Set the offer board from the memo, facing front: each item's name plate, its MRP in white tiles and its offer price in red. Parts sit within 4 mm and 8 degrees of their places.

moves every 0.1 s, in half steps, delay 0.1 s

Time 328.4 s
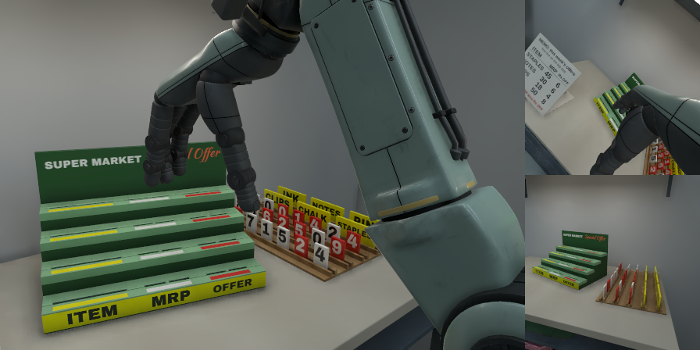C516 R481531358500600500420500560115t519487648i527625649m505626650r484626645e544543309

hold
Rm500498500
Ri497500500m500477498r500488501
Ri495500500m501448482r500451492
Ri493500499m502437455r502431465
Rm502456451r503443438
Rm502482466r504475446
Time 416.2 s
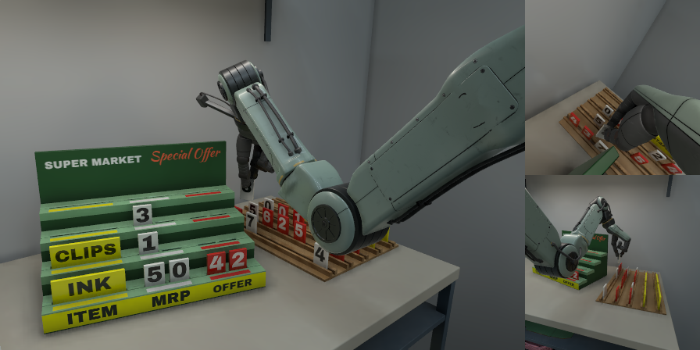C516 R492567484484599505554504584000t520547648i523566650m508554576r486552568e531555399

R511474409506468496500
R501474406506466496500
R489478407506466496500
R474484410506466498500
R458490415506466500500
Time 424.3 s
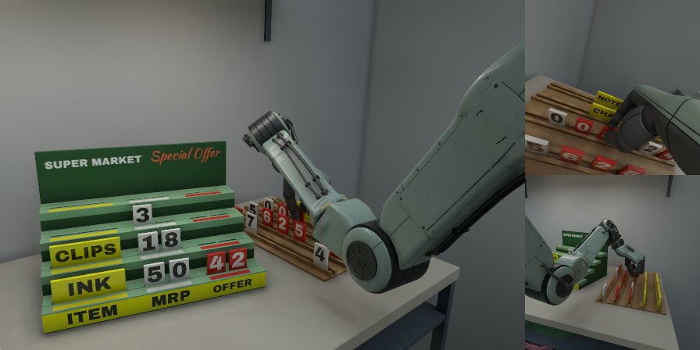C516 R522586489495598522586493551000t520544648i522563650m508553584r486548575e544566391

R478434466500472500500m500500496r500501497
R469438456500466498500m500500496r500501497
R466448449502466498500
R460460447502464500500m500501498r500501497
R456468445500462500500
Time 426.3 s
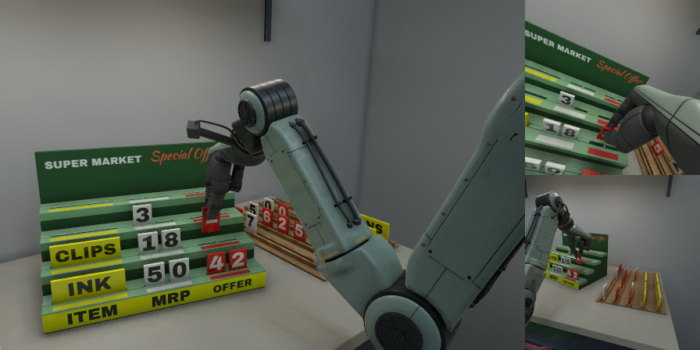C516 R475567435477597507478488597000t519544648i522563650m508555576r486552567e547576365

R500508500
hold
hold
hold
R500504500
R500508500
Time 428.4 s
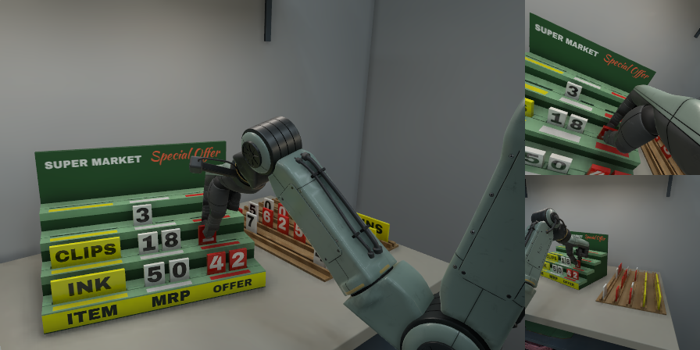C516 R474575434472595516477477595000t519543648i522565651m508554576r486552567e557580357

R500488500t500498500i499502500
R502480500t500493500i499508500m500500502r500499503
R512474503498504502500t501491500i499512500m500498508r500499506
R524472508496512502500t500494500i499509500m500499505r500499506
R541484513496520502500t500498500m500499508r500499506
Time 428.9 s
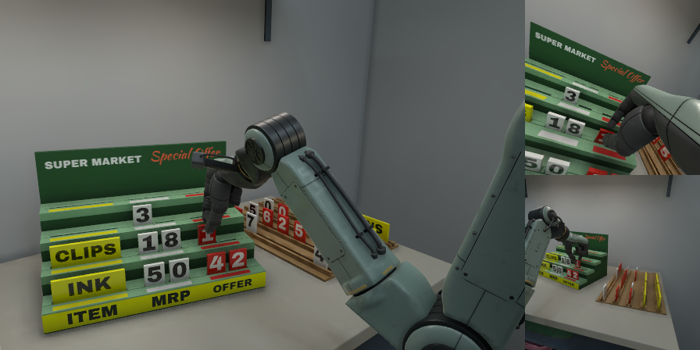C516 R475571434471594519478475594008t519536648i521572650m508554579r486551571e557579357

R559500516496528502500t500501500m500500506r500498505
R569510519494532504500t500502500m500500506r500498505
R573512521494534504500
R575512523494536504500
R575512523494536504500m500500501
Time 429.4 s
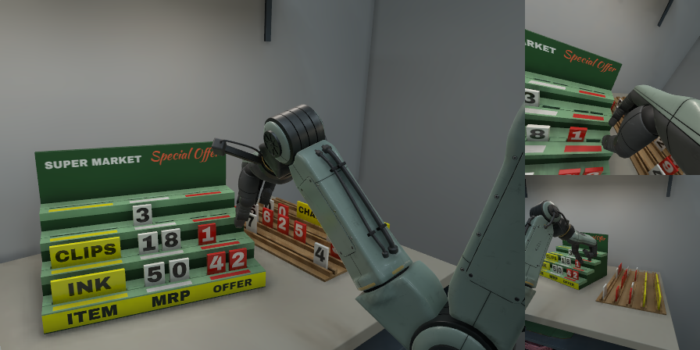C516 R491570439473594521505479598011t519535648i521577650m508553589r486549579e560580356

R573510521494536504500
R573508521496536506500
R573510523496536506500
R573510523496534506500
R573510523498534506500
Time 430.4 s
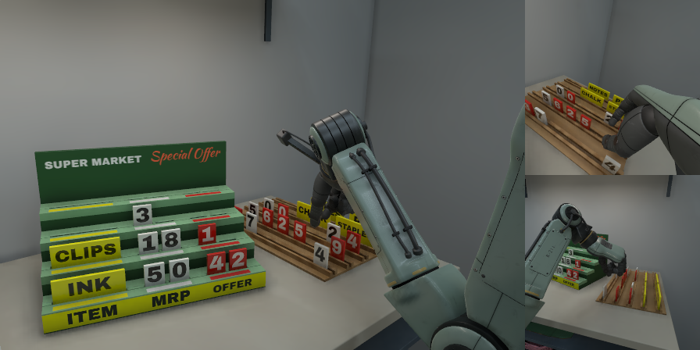C516 R534576453478593531570493571010t519536648i521577650m508553589r486549579e566581356

R565506521500532506500
R557512518500528504500
R539522513500520502500
R522528508500512502500
R508518503500506500500
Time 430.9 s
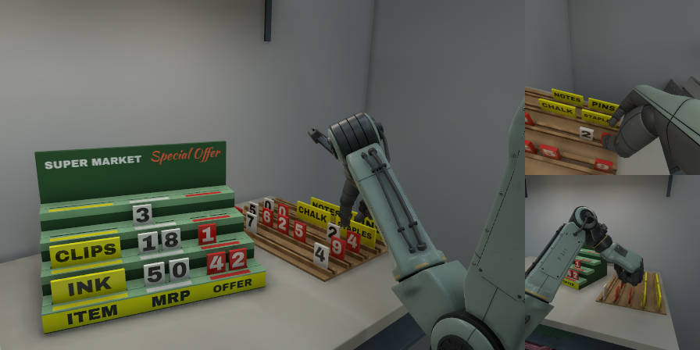C516 R548579457481592535585497552010t519536648i521577650m508553589r486549579e567581357

R502506500
hold
hold
R500508498t500502500i500497500
R500518498t500504500i500495500
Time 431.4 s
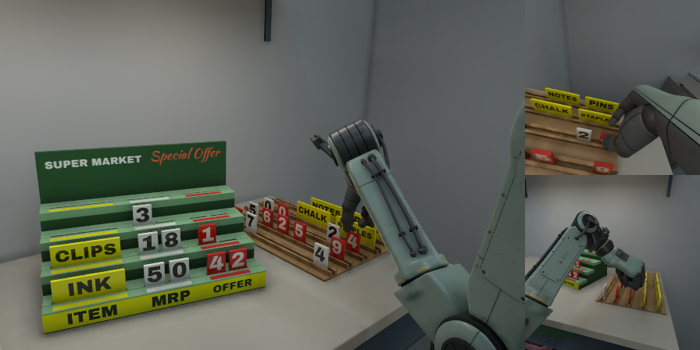C516 R550582458482592536586497550010t519536648i521577650m508553589r486549579e568581356

R500522500
R500520500t500504500i501495500
R500518500t500503500i501495500
R500514500t500503500i501495500
R500508500t500503500i501495500
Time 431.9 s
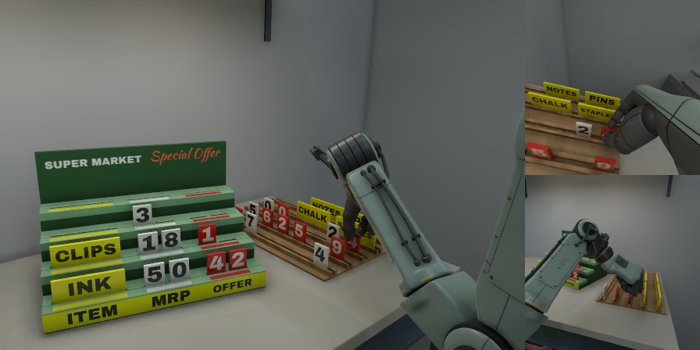C516 R550587457482592536586497550001t520541648i522569650m508553589r486549579e569581353

Rt500504500i500495500
Rt500504500i500495500
Rt500502500i500497499
Rt501507497i502492496m500500498r500500498
R500498500t501513495i502487494m500499496r500500496
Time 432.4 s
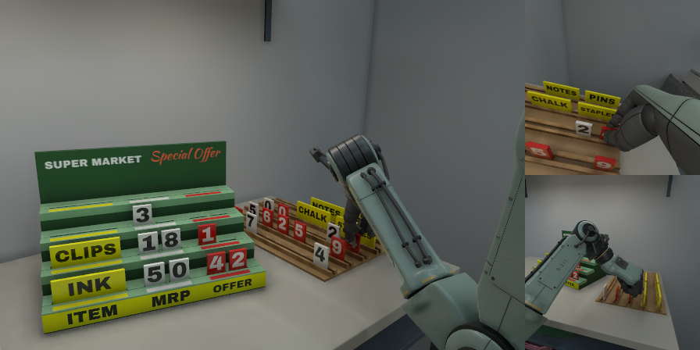C516 R550588457482592536586497550000t520543649i522564651m508553589r486549579e569581352

R498484500500498498500t501515495i502486494
R492466499502492498500m500500496r500500497
R476450498502482500500m500500496r500500497
R464444497500472500500i503485494m500500496r500501497
R456450495500466498500m500500496r500501497
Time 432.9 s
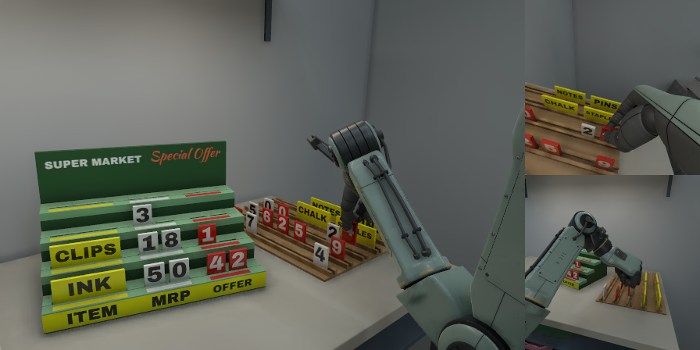C516 R546579457479592535581496558000t519545648i522565650m508552583r486549574e568581355

R448458492500464498500m500500496r500501497
R445466490502464500500
R441474486502464500500m500501497r500501497
R437484481502462500500
R435488481502462500500
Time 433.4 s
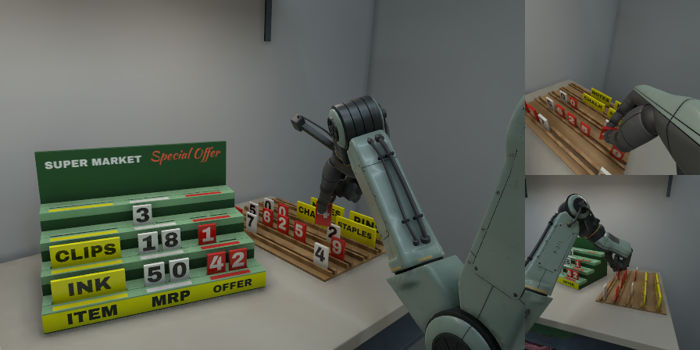C516 R530569454470592527556494582000t520545648i523564650m508553577r486550569e565580358

R433494479502464500500m500501499r500501499
R431498479500464502500
R431498479500464502500
R431498479502464502500
R429498479502464502500
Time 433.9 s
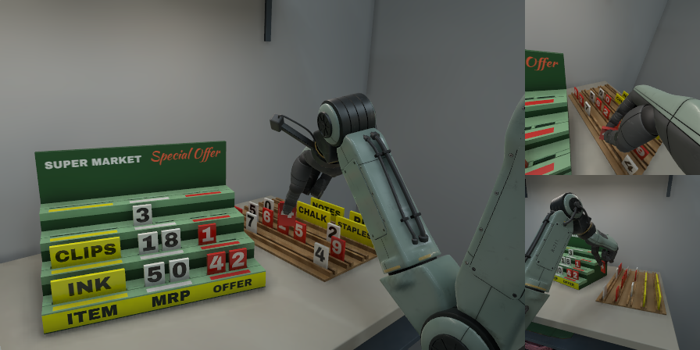C516 R509568447463591515521492597000t520545648i523564650m508554576r486552568e564580358

R429498479500462502500
R429494479500462502500
R431492479502464502500
R437496481502468502500
R445502484500472502500
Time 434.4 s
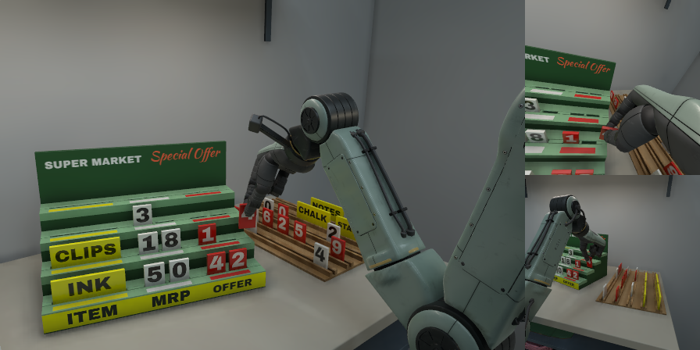C516 R492567441459591504490491599000t520545648i523564650m508554576r486552568e561579361

R461516489500480502500t503514495
R478524494500488502500
R492518497
hold
hold
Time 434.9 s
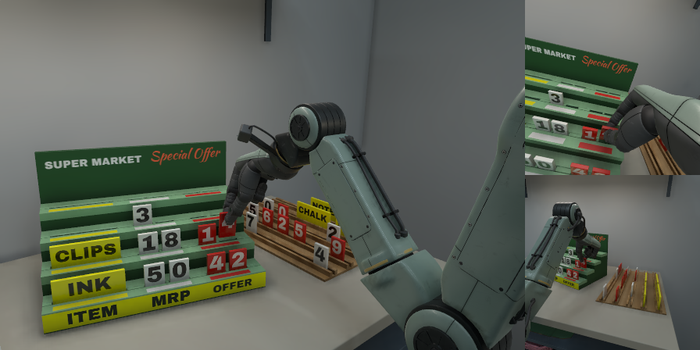C516 R484570438459591498477491597000t520545648i523564650m508554576r486552568e560579361

hold
R500502500
R500506500498500498500
R502510500
R500510500
R500510500
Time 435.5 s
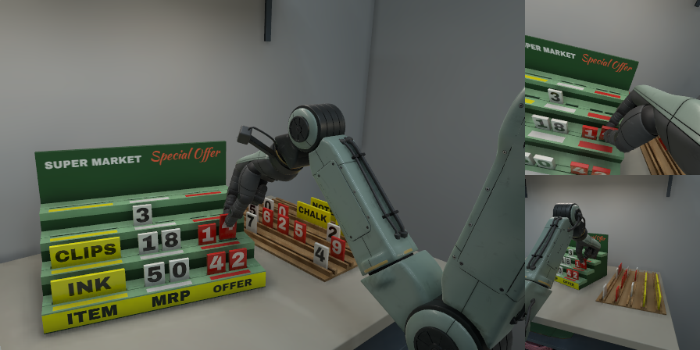C516 R484572438459591498477492597000t520545648i523564650m508554576r486552568e560579361

R500510500
R500512500500502500500
R500512500
R500508500
hold
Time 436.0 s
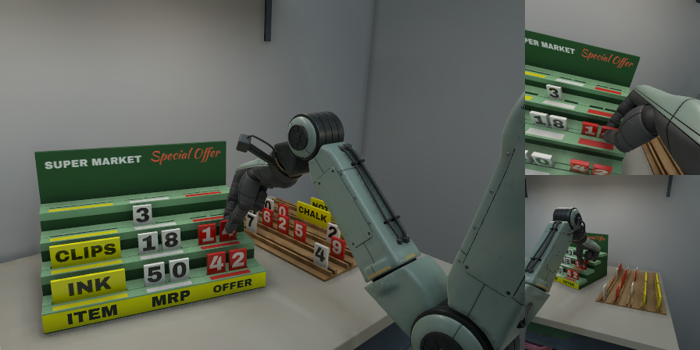C516 R484575438459591498477492597000t520545648i523564650m508554576r486552568e561580359

hold
R500502498506500502500t501510497i501488496
R502502498512500505500t500504499i500495499
R502498498516500507500t500499500i501500500
R502498496516500507500i501500500
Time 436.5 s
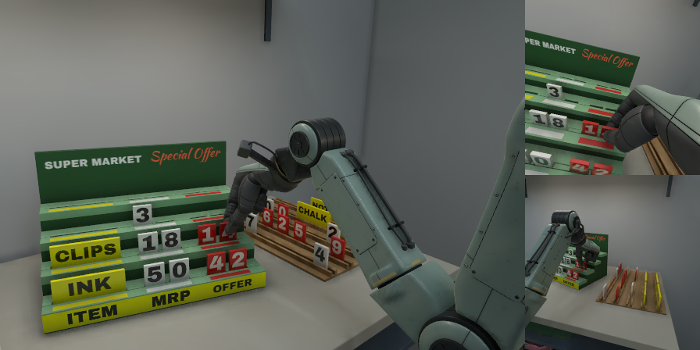C516 R484575438457590503478486597000t520545648i522565651m508554576r486552568e565581355

R500498496510500505500t500499500i500501500
R500496498506500502500i500501499
R500488500t501498500i500502499
R502480502t500493500i499508499m500499503r500499503
R511468509498506498500t500491500i498510500m500498508r500499506
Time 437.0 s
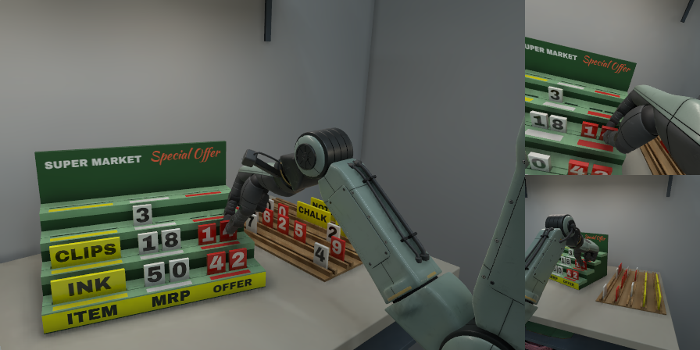C516 R484574438454588509478479595000t520543648i523567650m508554576r486552568e567581352

R523464518498512496500t499494500m500499504r500499506
R538474531498522496500t500498500m500500507r500499506
R551488546496530494500t500501500m500500506r500499505
R556498554497534492500m500500506r500498505
R558504558497536492500
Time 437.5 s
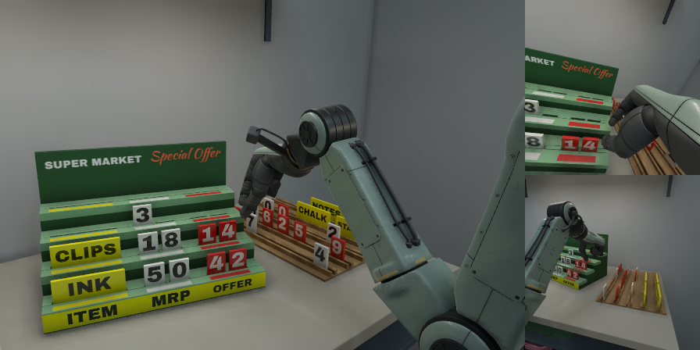C516 R493567445459590515493481598011t520535648i521577650m508552586r486549577e563580358

R554510560497536492500m500500502
R552512564495536492500
R551512566495536492500
R551514568495536492500
R549514568495536492500
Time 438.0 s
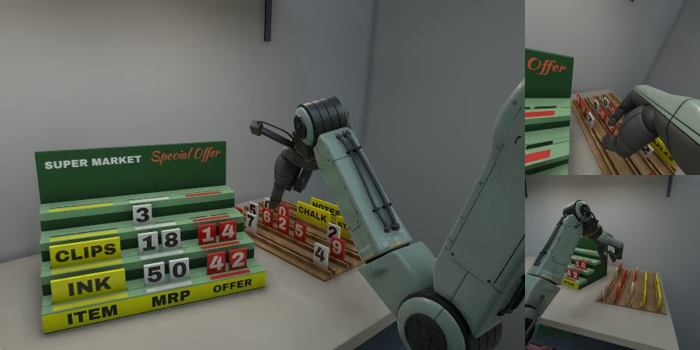C516 R508569463472593522525485596010t520536648i521577650m508552590r486548580e558578367

R549514566494536494500
R549514566494536494500
R551512568494536494500
R551512570494536494500
R551512570492536495500
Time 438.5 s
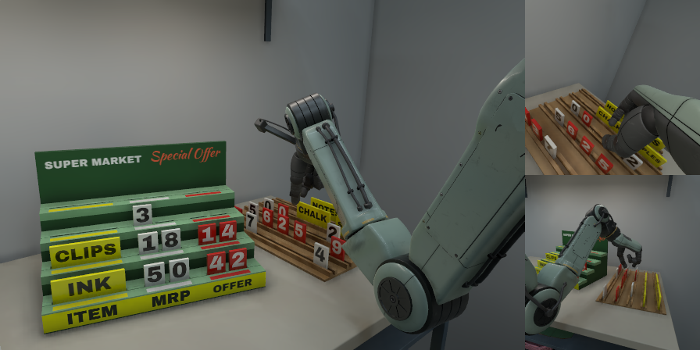C516 R523573481485596523555489583010t520536648i521577650m508552590r486548580e553573380

R551510568492536495500
R551508568492536495500
R549510566492534497500
R546514559494530498500
R531524540496522498500
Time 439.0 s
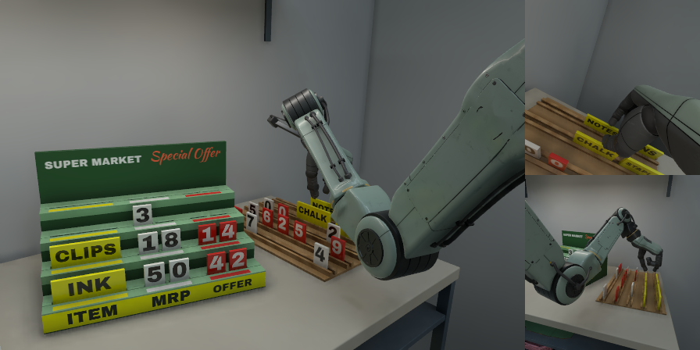C516 R537576500495598519579492560010t520536648i521577650m508552590r486548580e550563398

R517528521498512500500
R505520508500504500500
hold
R500500500
hold
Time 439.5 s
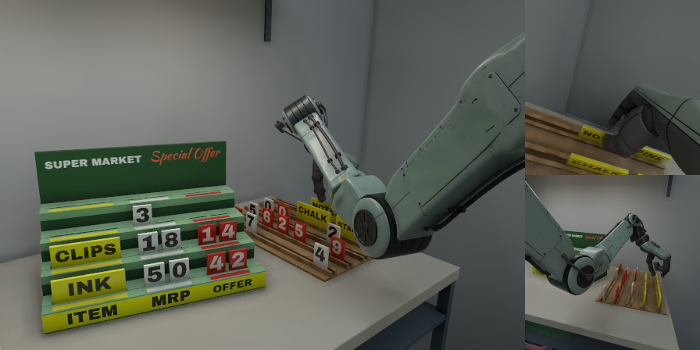C516 R542581506498599517586493551010t520536648i521577650m508552590r486548580e550560403

R500502500i500499500
R500510500t500504500i500496500
R500518500i500496500
R500522500502502500500i500495500
R500520500t499503500i500495500
R498516500t500503500i501495500
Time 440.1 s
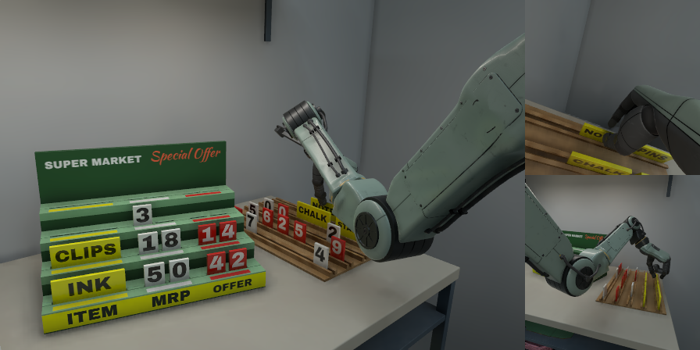C516 R542585506498598518586493551004t520540648i521573650m508552590r486548580e550561402

R498512500t500503500i501495500
R500508498t500503500i501495500
Rt500503500i500495500
R500500500t500503500i500495500
Rt500504499i500495498m500500499r500501499
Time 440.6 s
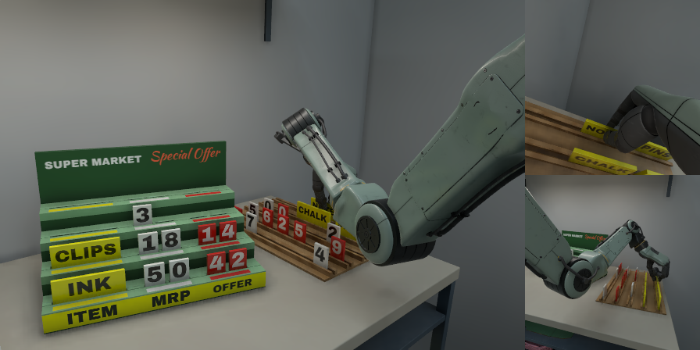C516 R542588506498598518586493551000t520543649i522566651m508552590r486548580e550561401

Rt501509497i502490496m500500496r500500497
R500498500t502515495i503486494r500500496
R498482500m500500496
R494464496500498500500i502485494m500500496r500500497
R481444483500492498500t501514495m500500496r500500497
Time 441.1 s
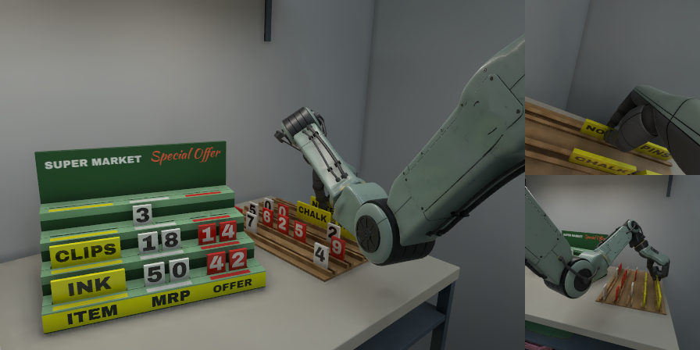C516 R542585506498598518586493551000t520545648i523564650m508552585r486548576e550561402

R468430470500486498500m500500496r500501497
R453430457500482498500m500500496r500501497
R442436448502478498500m500500496r500501497
R434446441502474498500
R430452439500474498500m500501497r500501497
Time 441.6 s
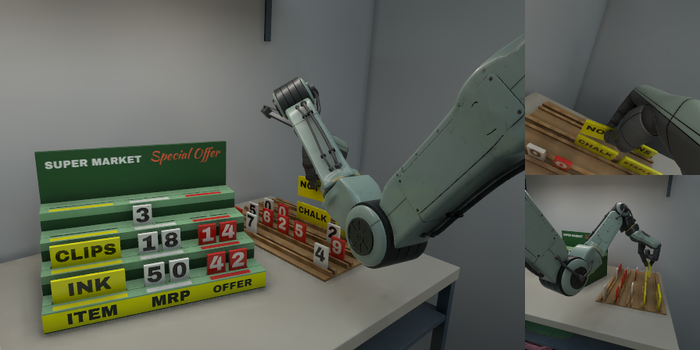C516 R532569497497598519578491562000t519545648i522564650m508553579r486549571e546562399

R430456437500472498500
R428458439500472498500
R426462439500474498500r500502499
R422466438502474498500
R420472440502472498500
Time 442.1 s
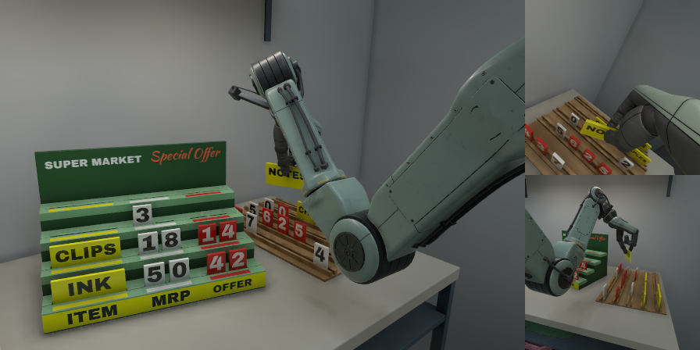C516 R512556480494598519559488580000t519545648i522564650m508554576r486551568e539563391

R418474442500472498500
R416480442500474498500
R414484444500476498500
R414488448498476500500
R412490448498474500500
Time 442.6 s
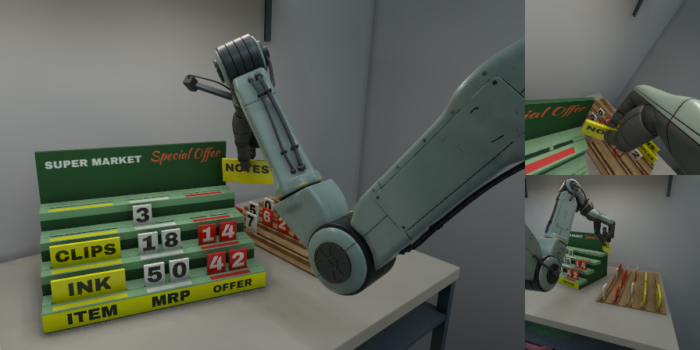C516 R486549462491598519535485593000t519545648i522564650m508554576r486552567e527562383

R412494448500474500500
R411496450500476500500
R409496449500478498500
R409498451500478498500
R409500451498478500500
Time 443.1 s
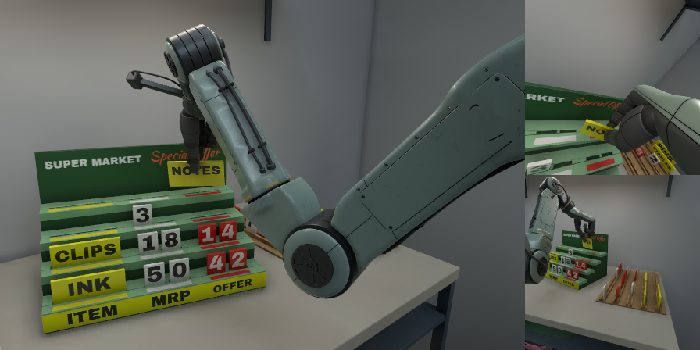C516 R464548449489598517515485598000t519545648i522564650m508554576r486552567e520560378

R411500452498476500500
R411502452500476500500
R409502451500476500500
R409508453500476500500
R413516454500476500500
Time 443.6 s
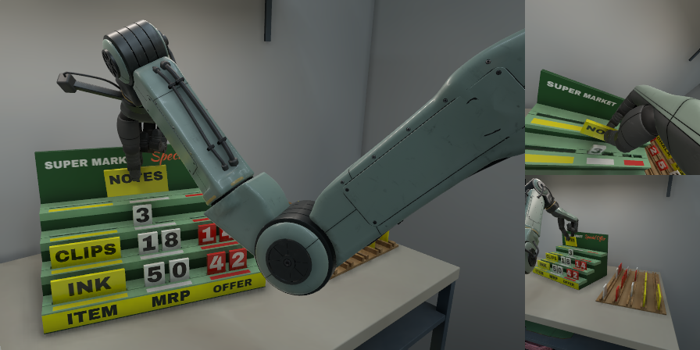C516 R438549435488598514492485599000t519545648i522564650m508554576r486552567e510555372

R425534461500480500500
R440548470500484500500
R465548481500490502500
R488540493
R500524500500498502500
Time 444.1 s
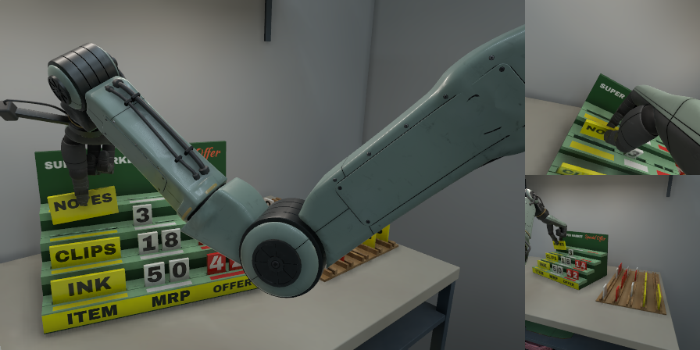C516 R419559425487598512476485596000t519545648i522564650m508554576r486552567e508554367

hold
hold
hold
R500500500
R500502500498502500500
R500506500496504500500
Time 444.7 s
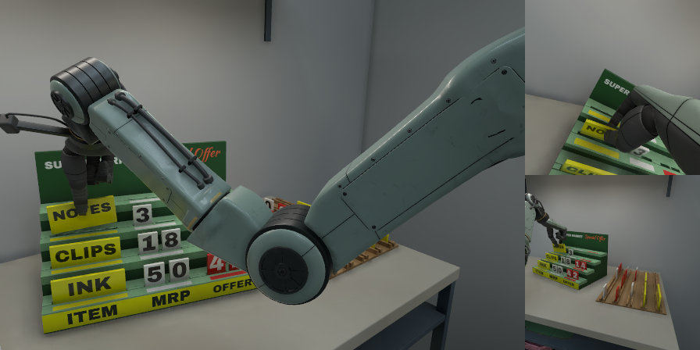C516 R419561425486598512475485596000t519545648i522564650m508554576r486552567e508555367

R500508500
R500508500
R496508500
R494506498
R496508498
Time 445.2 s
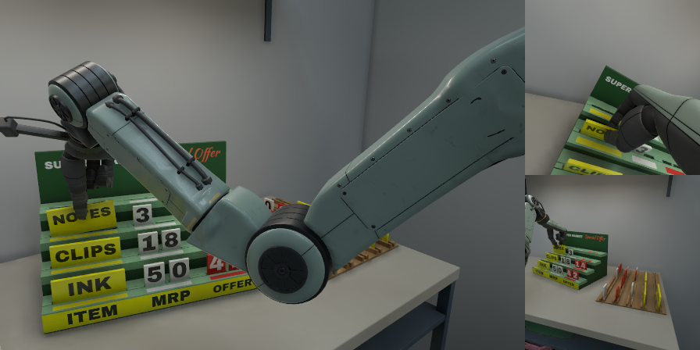C516 R419563425487599510477487596000t519545648i522564650m508554576r486552567e508555367

R500510500
R504510502t503514496
R506510502
R504508502
R502504500
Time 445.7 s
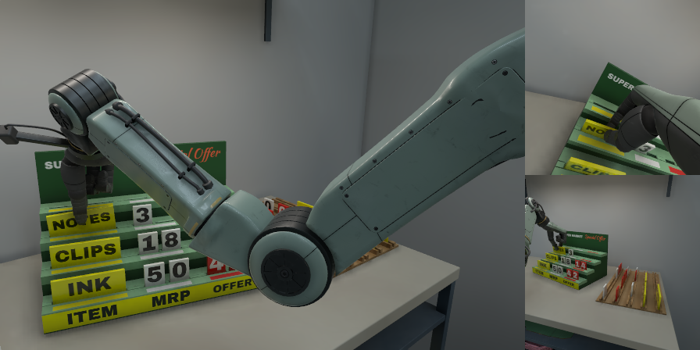C516 R419566425487599510477487596000t520545648i522564650m508554576r486552567e509556366

R502502500
hold
hold
R500500498508500503500t502510497i502491497
R502500498514500505500t500502499i500498499
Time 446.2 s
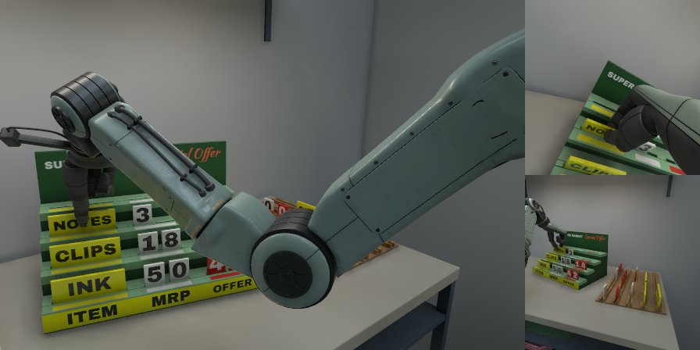C516 R419567425487599510477487596000t520545648i522564650m508554576r486552567e510556366

R502500496516500507500t500499500i500501500
R500500498514500507500
R500498498510500505500t500499500
R500494498506500502500t500499500i500500499
R502488500t500496500i499503500
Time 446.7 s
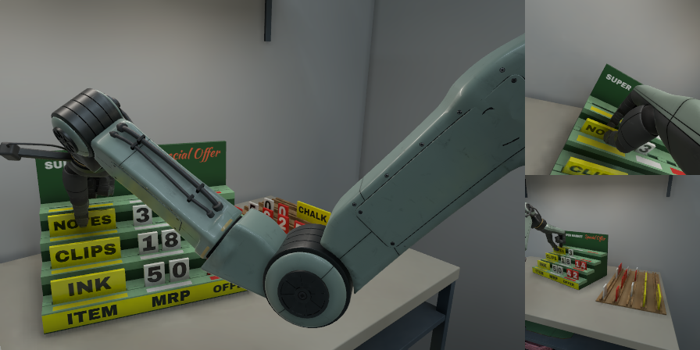C516 R419566425481596522478474594000t519543649i522566650m508554576r486552567e514560363

R504480500t501492500i499510500m500499505r500498504
R516470507498504500500t501492500i499511500r500497508
R533466516496510502500t500496500i499507500m500497506r500497508
R556474530494518504500t499500500m500500507r500499506
R577484542494524504500t500501500r500500504
